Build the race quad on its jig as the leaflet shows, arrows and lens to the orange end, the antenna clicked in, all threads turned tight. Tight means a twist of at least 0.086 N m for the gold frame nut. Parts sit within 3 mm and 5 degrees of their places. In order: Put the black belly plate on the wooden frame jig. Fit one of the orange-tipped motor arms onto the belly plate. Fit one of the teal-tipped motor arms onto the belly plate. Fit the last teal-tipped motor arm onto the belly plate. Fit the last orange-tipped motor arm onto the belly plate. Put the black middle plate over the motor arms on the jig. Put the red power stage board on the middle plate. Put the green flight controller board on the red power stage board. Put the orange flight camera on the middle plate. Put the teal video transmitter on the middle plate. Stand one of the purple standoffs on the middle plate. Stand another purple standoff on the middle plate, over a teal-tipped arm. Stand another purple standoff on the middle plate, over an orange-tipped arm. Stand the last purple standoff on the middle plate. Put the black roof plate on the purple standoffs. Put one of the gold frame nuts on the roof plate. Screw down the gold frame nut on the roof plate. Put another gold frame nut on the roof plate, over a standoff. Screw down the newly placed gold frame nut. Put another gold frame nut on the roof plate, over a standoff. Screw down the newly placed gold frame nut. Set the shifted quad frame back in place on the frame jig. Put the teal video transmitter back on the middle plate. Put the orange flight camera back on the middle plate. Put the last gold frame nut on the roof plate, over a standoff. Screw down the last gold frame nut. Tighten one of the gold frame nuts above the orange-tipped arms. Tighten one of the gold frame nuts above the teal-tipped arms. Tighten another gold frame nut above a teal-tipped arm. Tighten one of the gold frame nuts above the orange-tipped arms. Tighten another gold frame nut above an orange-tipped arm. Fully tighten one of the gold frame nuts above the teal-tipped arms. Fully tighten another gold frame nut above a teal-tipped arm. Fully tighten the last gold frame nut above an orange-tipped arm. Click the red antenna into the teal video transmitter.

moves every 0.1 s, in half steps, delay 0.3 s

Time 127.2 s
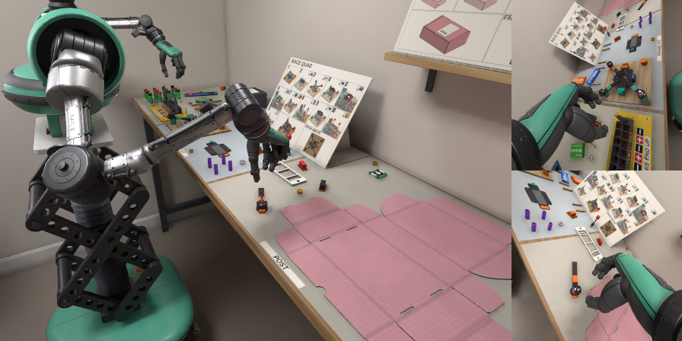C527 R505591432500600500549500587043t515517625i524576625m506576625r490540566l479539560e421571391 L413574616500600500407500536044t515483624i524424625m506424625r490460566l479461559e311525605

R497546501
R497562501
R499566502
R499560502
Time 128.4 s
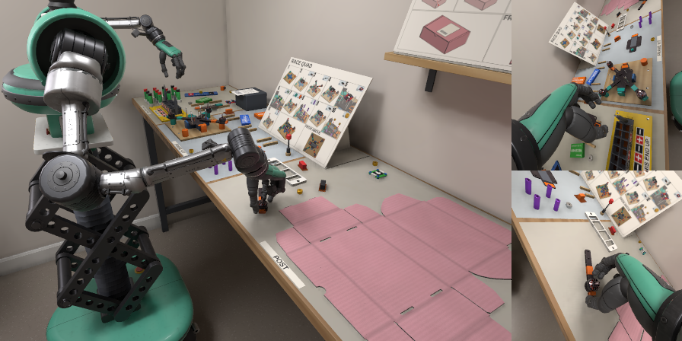C527 R505614433500600500548500588043t515517625i524576625m506576625r490540566l479539560e415577394 L413574617500600500407500536044t515483624i524424625m506424625r490460566l479461559e311525605

Rt500504500i500498501m500497500
Rt500506500i500496501m500495500
Rt500506500i500495500m500495500
Rt500505500i500494500m500495500
Rt500505500i500494500m500495500
Rt500505500i500494500m500495500
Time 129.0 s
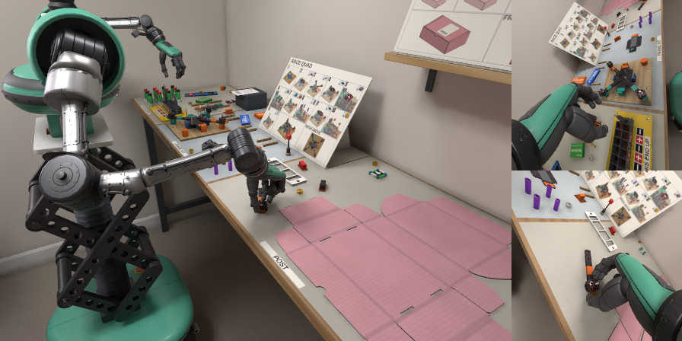C527 R505614433500600500548500587036t515522625i524574626m506572625r490540566l479539560e415577394 L413574617500600500407500536044t515483624i524424625m506424625r490460566l479461559e311525605

Rt500500499i500493500m500495500
Ri500493500m500495500
Rt500501500i500498500m500499500
Rt501508499i499498499m500499499r500500499l500500499
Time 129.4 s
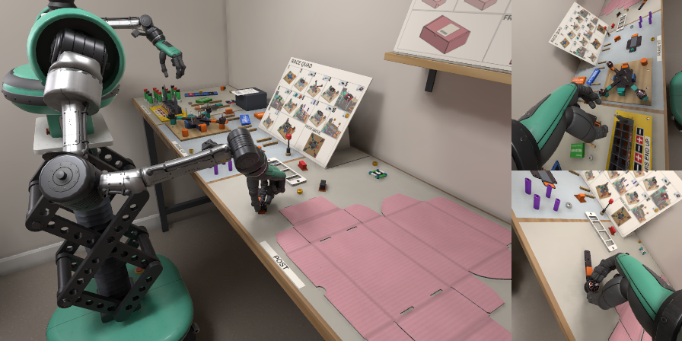C527 R505614433500600500548500587025t515526625i524567626m506566625r490540566l479539560e415577394 L413574617500600500407500536044t515483624i524424625m506424625r490460566l479461559e311525605

Rt501512498i499498498m500498498r500500497l500500497
Ri499496499l501500497
Ri499495499m500496499r500500497
Rr500500497l501501497
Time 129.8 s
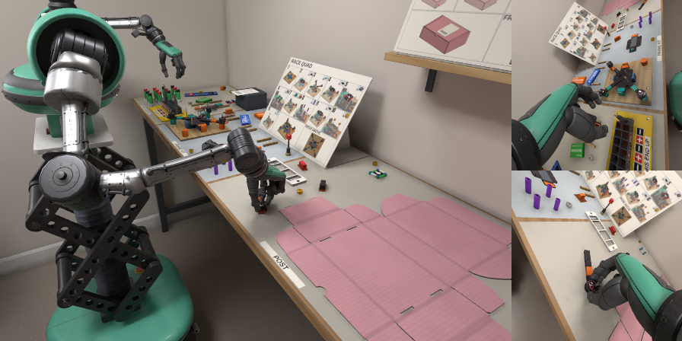C527 R505614433500600500548500587023t515526624i524565626m506565625r490540566l479539559e415577394 L413574617500600500407500536044t515483624i524424625m506424625r490460566l479461559e311525605

Rr500500497
hold
Rr500500497l500500498
R500498500
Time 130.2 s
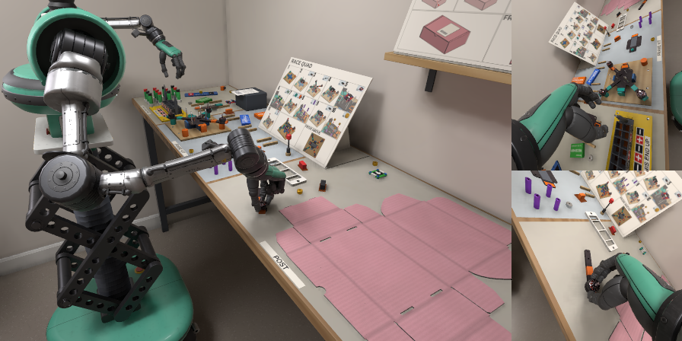C527 R505614433500600500548500587023t515527624i523565626m506564625r490540562l479540556e415577394 L413574617500600500407500536044t515483624i524424625m506424625r490460566l479461559e311525605

R500490500
R501478503r500501498l500501498
R498458512
R495446529
R494454565500504500500r499501499l500501499
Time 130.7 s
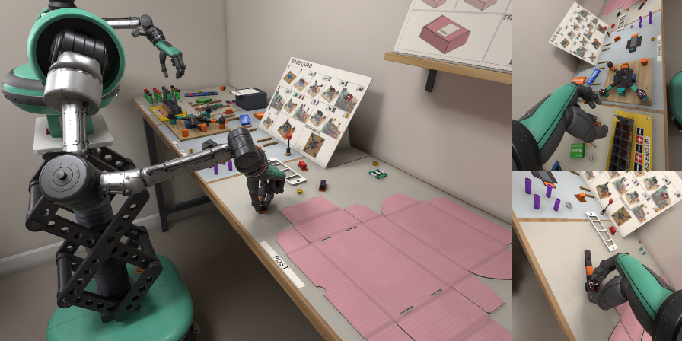C527 R505613433500600500548500587023t515527624i523565626m506564625r490540559l479540553e415577394 L413574617500600500407500536044t515483624i524424625m506424625r490460566l479461559e311525605

R489468599500506500500
R485476618500508500500
R486478625500508500500r500502499
R483478626502508501500
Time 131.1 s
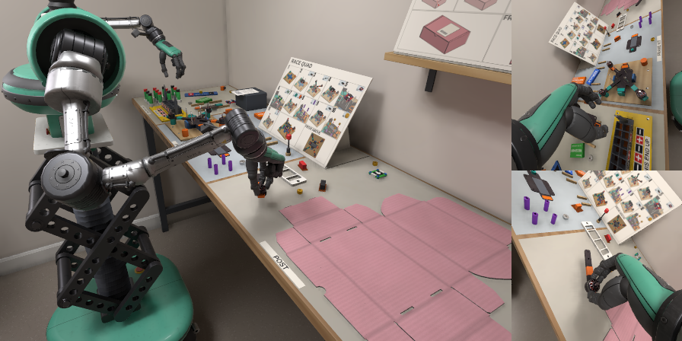C527 R504604440500600500549500587023t515527624i523565626m506564625r490541557l478541551e418575393 L413574616500600500407500536044t515483624i524424625m506424625r490460566l479461559e311525605

R481478625502508501500
R478478623500508500500
R471478623501508498500e558516553
R461478620503508499500e550526567
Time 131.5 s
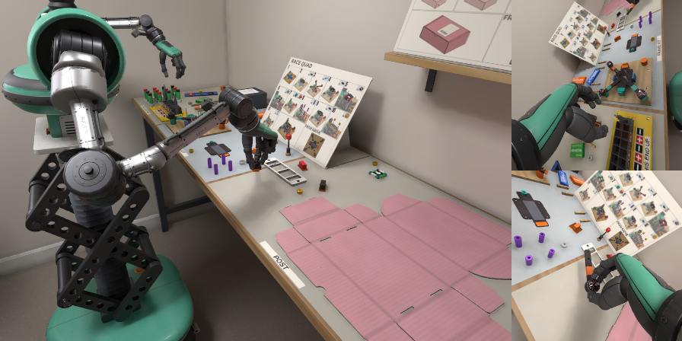C527 R500599466500600499554501584023t515527624i523565626m506564625r490543556l478542551e427575396 L413574617500600500407500536044t515483624i524424625m506424625r490460566l479461559e311525605

R451478617502508501500e544528577
R441478611500508500500e537528582
R432476606501508498500e529528587
R424478600501508498500e521526590
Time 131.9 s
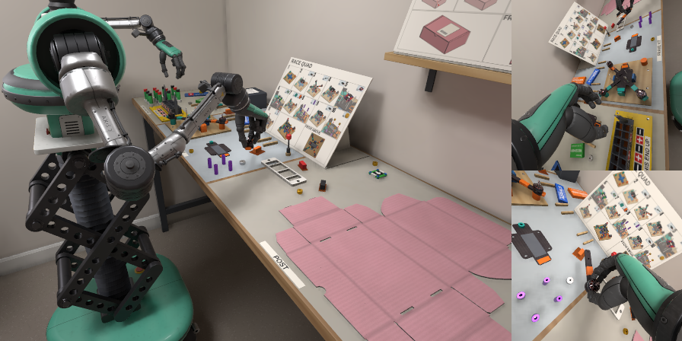C527 R494595492500600500559500581023t515527624i523565626m506564625r490543556l478542551e439578407 L413574617500600500407500536044t515483624i524424625m506424625r490460566l479461559e311525605

R416478593500506500500e515524593
R409478587502506501500
R403478581502506501500
R400480577500508500500
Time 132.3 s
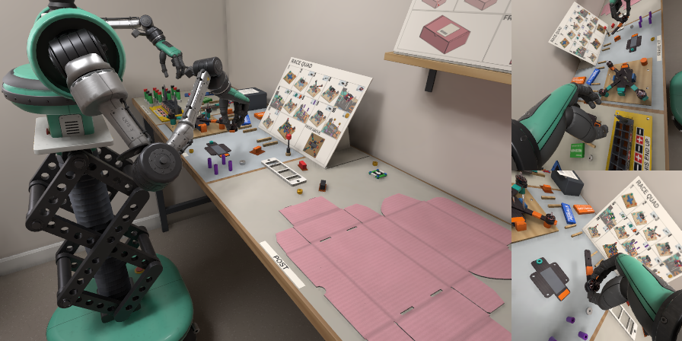C527 R480590515500600500564500577023t515527624i523565626m506564625r490543556l478542551e446584426 L413574617500600500407500536044t515483624i524424625m506424625r490460566l479461559e311525605

R399480575500508500500
R400480573500506500500e505488599
R404480570500506500500e529464589
R420490558500506500500e533456573
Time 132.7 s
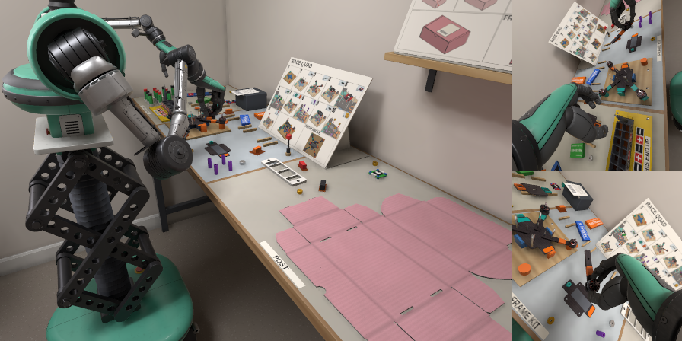C527 R460585533500600500568500573023t515527624i523565626m506564625r490543556l478542551e447587447 L413574617500600500407500536044t515483624i524424625m506424625r490460566l479461559e311525605

R438502546e523462554
R461524529501502503500e517476523
R479538513e517486498
R494538503e515492485
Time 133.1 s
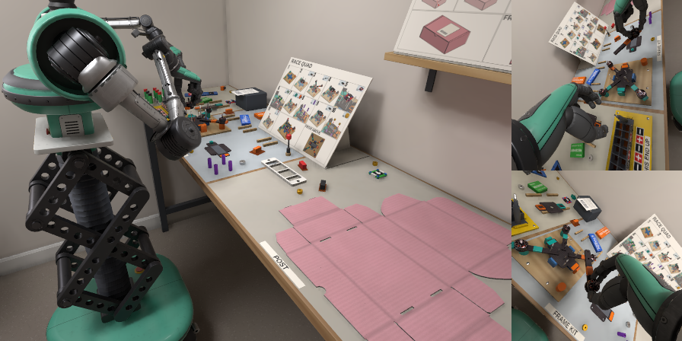C527 R440582548501600500572499570023t515527624i523565626m506564625r490543556l478542551e450582466 L413574617500600500407500536044t515483624i524424625m506424625r490460566l479461559e311525605

R501528498e510494485
R501514498e507496492
Re502498496
R500500500500500500500
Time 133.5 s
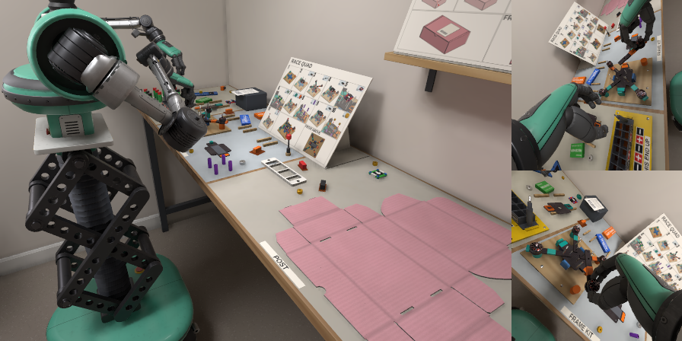C527 R434588552500600500573500569023t515527624i523565626m506564625r490543556l478542551e454578468 L413574617500600500407500536044t515483624i524424625m506424625r490460566l479461559e311525605

R500498500
hold
R497502501
R494504503502500501500
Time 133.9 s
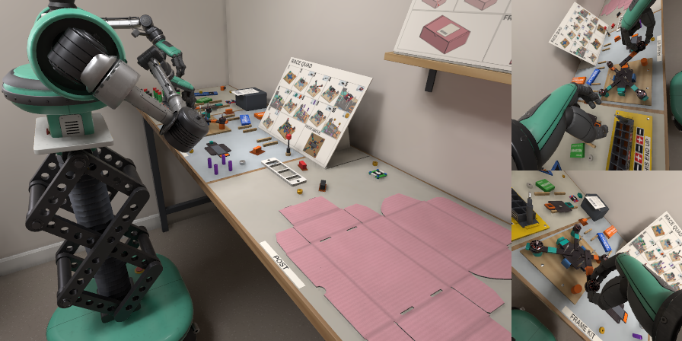C527 R434590552500600500572500569023t515527624i523565626m506564625r490543556l478542551e455577467 L413574617500600500407500536044t515483624i524424625m506424625r490460566l479461559e311525605

hold
hold
hold
R498504499499500502500
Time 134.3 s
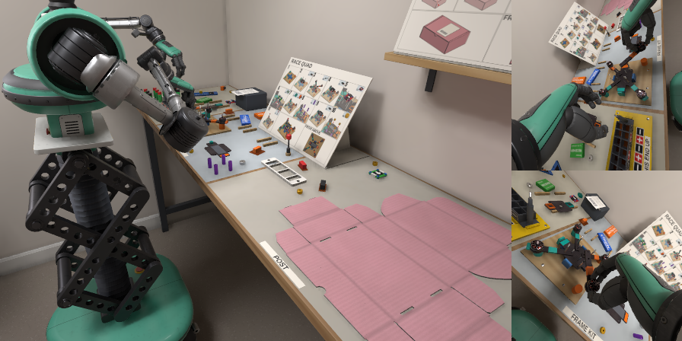C527 R433591552500600501573500569023t515527624i523565626m506564625r490543556l478542551e454578467 L413574617500600500407500536044t515483624i524424625m506424625r490460566l479461559e311525605

R498508499
R498510499501500503500
R500508500
R500504500
R501502498
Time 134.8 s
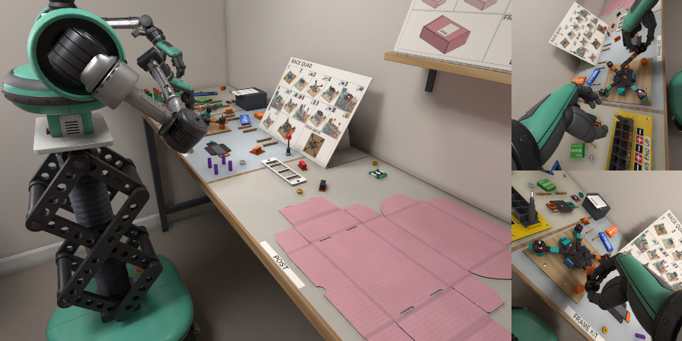C527 R433592552499600500573501569023t515527624i523565626m506564625r490543556l478542551e454578467 L413574617500600500407500536044t515483624i524424625m506424625r490460566l479461559e311525605

hold
hold
R500504500
R500510500
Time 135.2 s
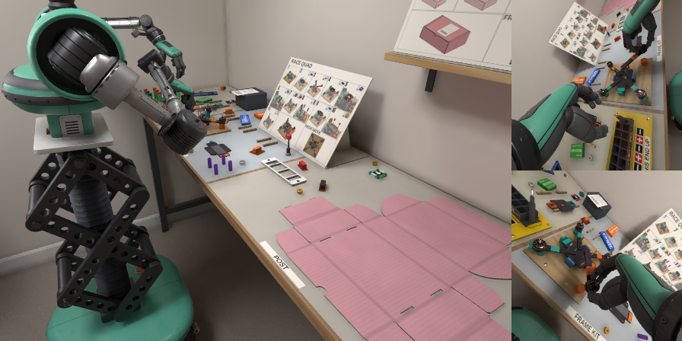C527 R433593552498600501572501569023t515527624i523565626m506564625r490543556l478542551e454579465 L413574617500600500407500536044t515483624i524424625m506424625r490460566l479461559e311525605

R500514500
R500512500
hold
hold
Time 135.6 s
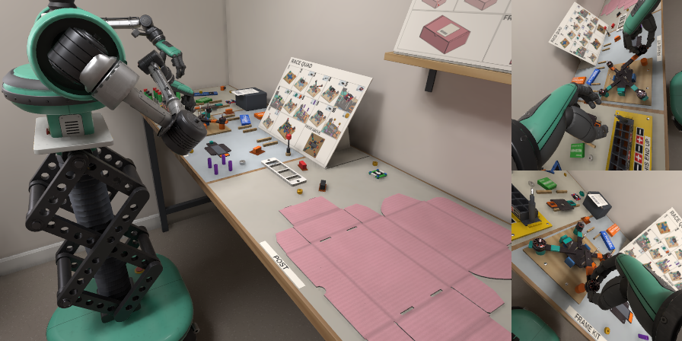C527 R433594552498600501572501569023t515527624i523565626m506564625r490543556l478542551e454579465 L413574617500600500407500536044t515483624i524424625m506424625r490460566l479461559e311525605

Rt500510498i500496499
hold
R501500498
R501504498501500503500
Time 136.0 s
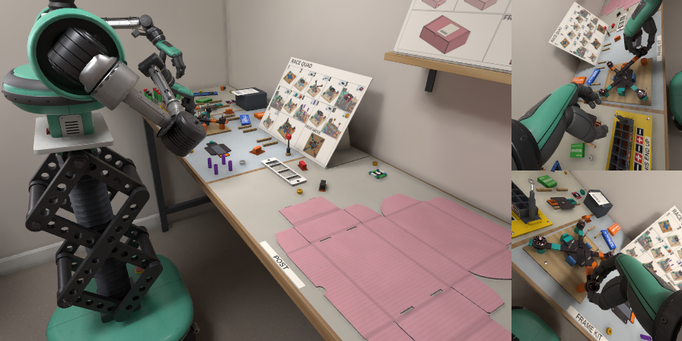C527 R433596552498600501572501569023t515527624i523565626m506564625r490543556l478542551e453580464 L413574617500600500407500536044t515483624i524424625m506424625r490460566l479461559e311525605

R500508500
R500510500
R500510500
R500506500
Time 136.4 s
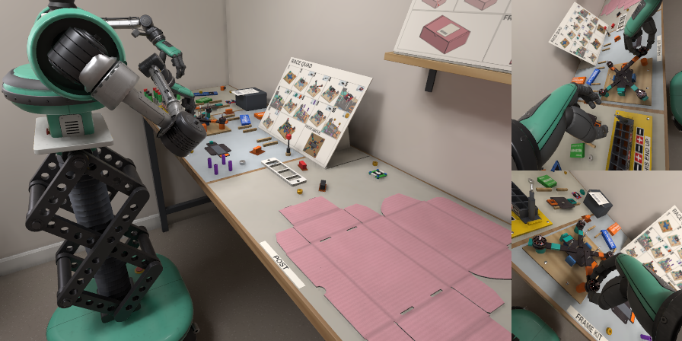C527 R433596552497600501572502569022t514527624i524565626m506564625r490543556l478542551e453580464 L413574617500600500407500536044t515483624i524424625m506424625r490460566l479461559e311525605

hold
hold
R498506499499502502500
R498514499499504502500
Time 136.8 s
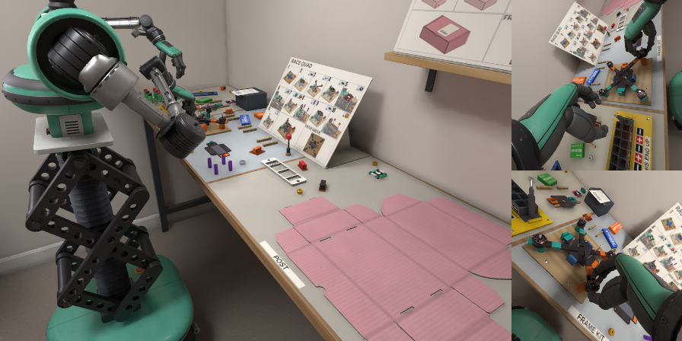C527 R433598552497600501573502569022t514527624i524565626m506564625r490543556l478542551e453580463 L413574617500600500407500536044t515483624i524424625m506424625r490460566l479461559e311525605

R497524501
R498528499
R500524500
R500518500
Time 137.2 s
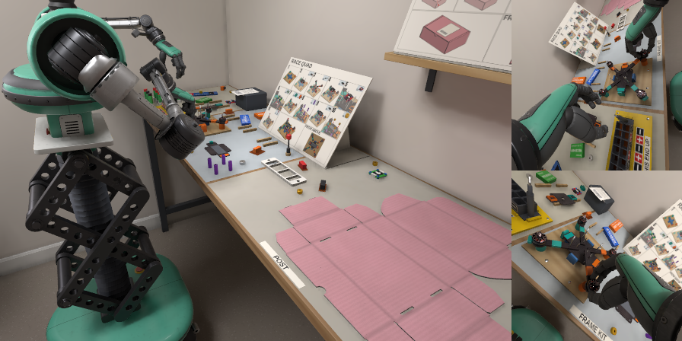C527 R433601552496600501574503568022t514527624i524565626m506564625r490543556l478542551e452581463 L413574617500600500407500536044t515483624i524424625m506424625r490460566l479461559e311525605

hold
hold
Rt501507498i500497499m500497499 L507504499498506499500t500503500i499497500m500497500
Rt500502500i500499500m500499500 L518508501499512497500t500508500i499492500m500492500
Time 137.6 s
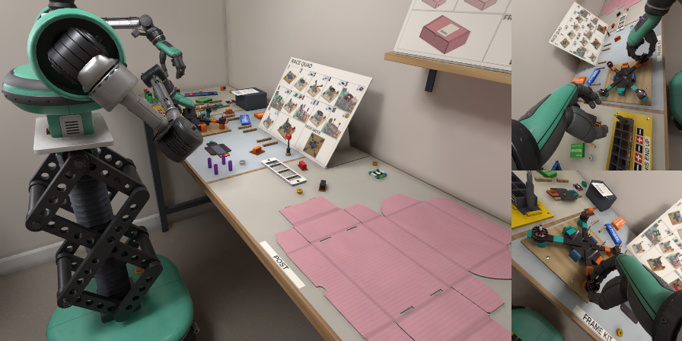C527 R432605552496600501574503568022t514527624i524565626m506564625r490543556l478542551e451582461 L413574617500600500407500536044t515483624i524424625m506424625r490460566l479461559e311525605

Rt500499500i500501500m500501500 L536518501498522495500t500508500i500492500m500492500
Rt500498500i500501500 L552526501498532492500
R500492500t500498500i500502500m500502500 L565532502494544490500
R500476500t500497500i500503500m500503500 L575538500492550489500
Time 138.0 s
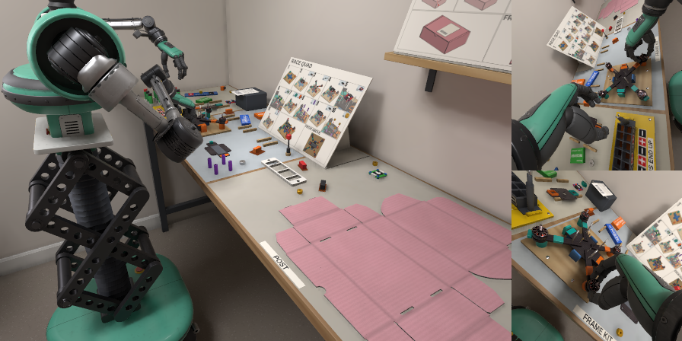C527 R432605552496600501574503568023t514527625i524565626m506565625r490543556l478542551e451582461 L415575617501600500409501542055t515488624i523418625m506418625r490460566l479461559e313525606

R500450500t500495500i500506500m500506500r500499501l500499501e510486519 L581540502492552489500
R505430496t500491500i499510500m500509500r500499502l500500503e514480524 L580540503492552489500
R525422480500496500500t501494500i499507500r500498506l500499504e523476504 L571534503493548492500
R547426460500490500500r500499504l501498506e533476473 L561528502495538493500
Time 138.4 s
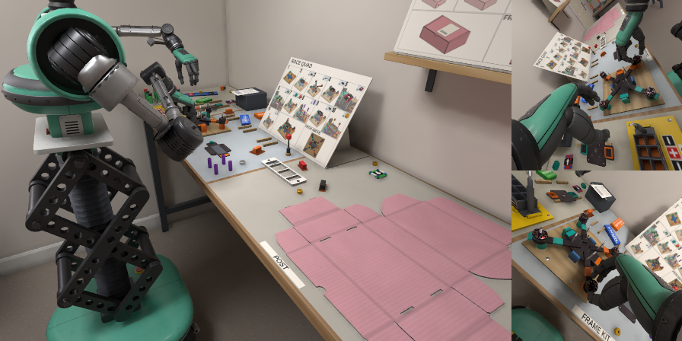C527 R432602552496600501574503568029t514524624i524568626m506568625r490543556l478542551e452582462 L430583617507600493428510569061t515491624i524415625m506415625r490460566l479461559e330529614

R574448436501486498500e538478427 L543520501497526494500
R592470421499482497500r500498503l500500502e536478390 L523512499497516496500
R599482413499480497500r500498503l500500502e526472370 L510504499
R597484412499480497500r500499503 L503500499500502500500
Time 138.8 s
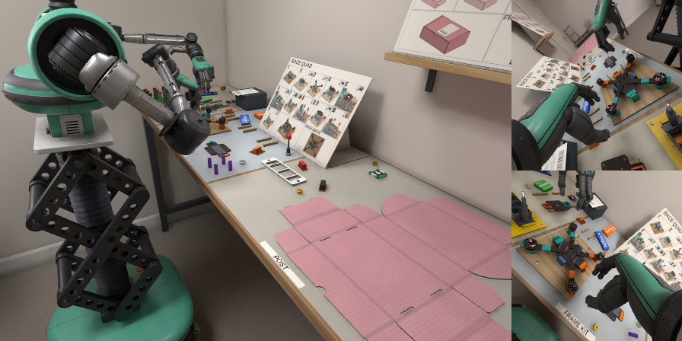C527 R439586546496600501570502571043t515518624i523576626m506576625r490541561l478540556e457577461 L444590617509598485454518587061t515491624i524415625m506415625r490460566l479461559e354535617

R593484407499480497500
R587484404501480498500r500501501
R581484399501480498500r500501501l501499501
R578484392500480500500r500501501
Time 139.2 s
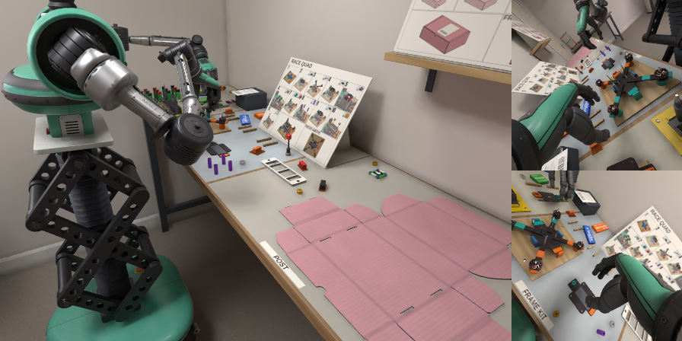C527 R461583528498600500559501580044t515517624i523576626m506576625r490539564l478540559e462571436 L447591617509598483459519589061t515491624i524415625m506415625r490460566l479461559e361537616

R572484387500480500500
R565484387501480498500r500500501
R552486398499482497500
R541486413498484499500e453326440 Le500502500
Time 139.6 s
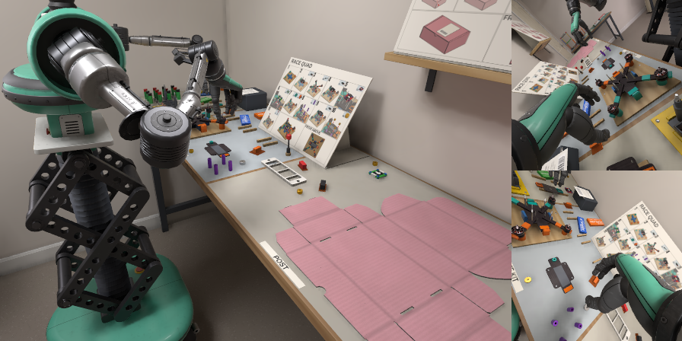C527 R478579506499600500546500589044t515517624i523576626m506576625r490540565l479539560e458558407 L447591617510598484459519589061t515491624i524415625m506415625r490460566l479461559e361537616

R539486417500484500500e452330467
R544484403500484500500
R548482392501484498500
R538486402500484500500
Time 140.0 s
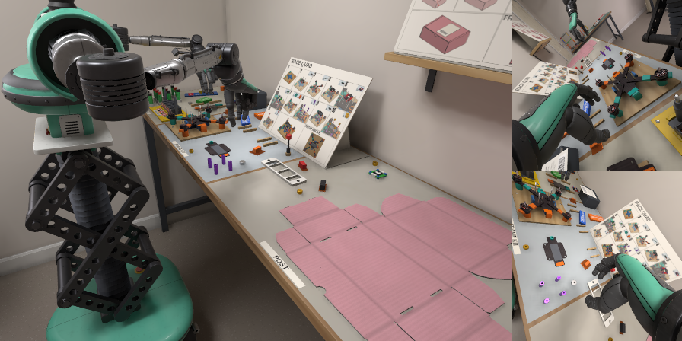C527 R488577485500600500534500594044t515517624i523576626m506576625r490540566l479539560e447528387 L447591617510598484459519589061t515491624i524415625m506415625r490460566l479461559e361537616

R527490421500486500500
R517494448499490502500
R509496471499494502500
R504498489
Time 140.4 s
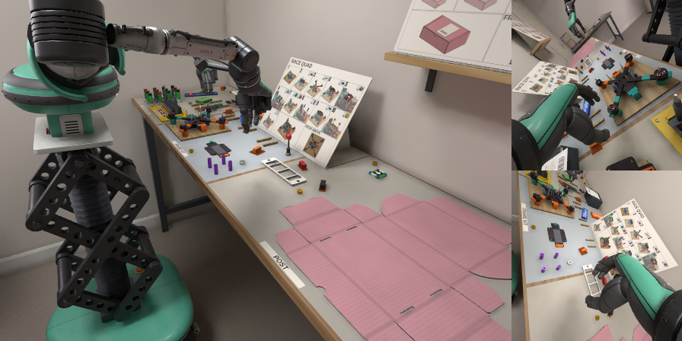C527 R497574464501600500523500597044t515517624i523576626m506576625r490540566l479539560e436508383 L446591617510598484459519589061t515491624i524415625m506415625r490460566l479461559e361537616

hold
hold
hold
B502505500
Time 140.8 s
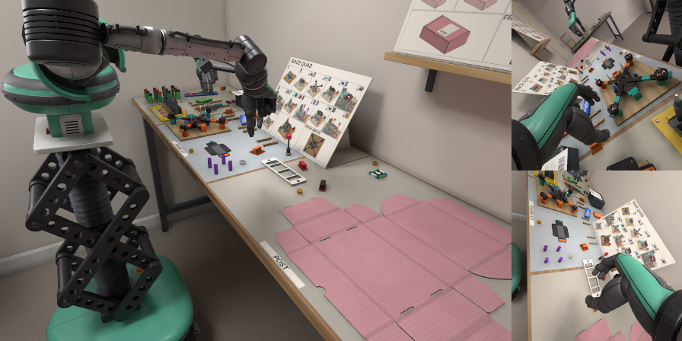C527 R500573459500600500519500598044t515517624i523576626m506576625r490540566l479539560e434508383 L447591617510598484459519589061t515491624i524415625m506415625r490460566l479461559e361537616

B507517500
B512532501
B516543501
B518547501
B517543501
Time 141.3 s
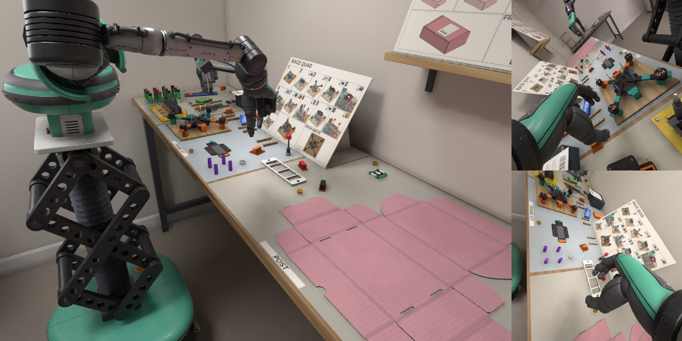C527 R499574460500600501519499598044t515517624i523576626m506576625r490540566l479539560e434508386 L446590619509598484459518589061t515491624i524415625m506415625r490460566l479461559e360537619

B513533500
B507518500
hold
hold
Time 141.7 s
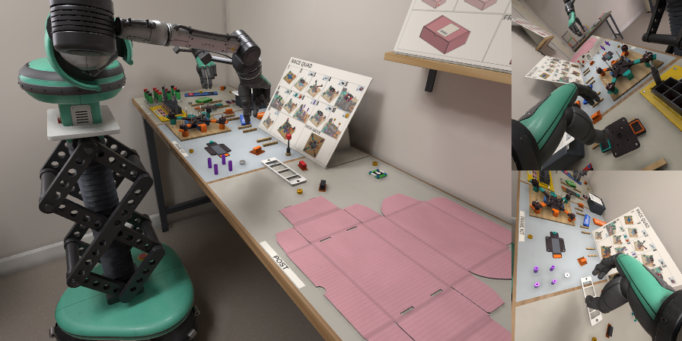C527 R496573484500600500519500598044t515517624i523576626m506576625r490540566l479539560e432508406 L443592642510598483459519589061t515491624i524415625m506415625r490460566l479461559e357537639

hold
hold
hold
hold
